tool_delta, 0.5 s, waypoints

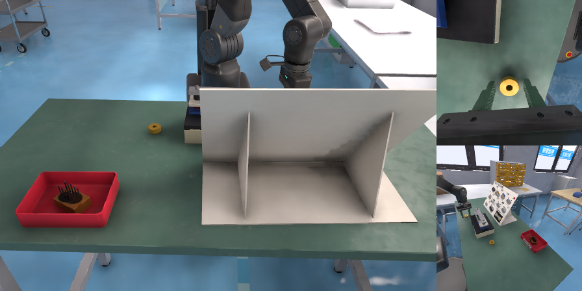R 215 466 829, 0 100 0, -18 0 98, 50. Base. Camera 485, 1 58 81, 100 -1 0

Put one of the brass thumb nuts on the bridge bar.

R500500500500500500472 B500500500
